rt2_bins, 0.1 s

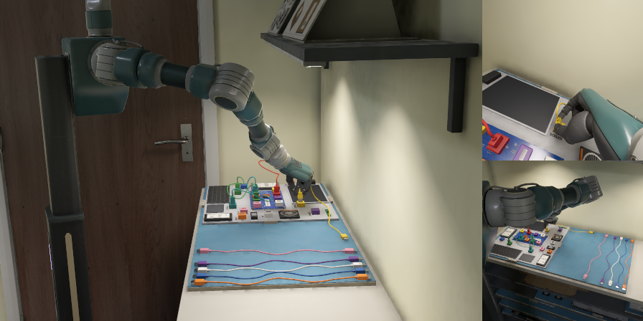R 609 -180 68, 16 31 -94, 93 -37 4, 3, tips 15 34 124, 16 60 125, 7 45 62, -11 43 56, -22 42 51. Camera -222 -1780 593, 36 91 -23, 93 -37 -3

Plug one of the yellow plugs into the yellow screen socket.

0 128 128 128 120 131 130 255 128 128 128 128 128 128 128 128 128 128 128 128 128 128 128
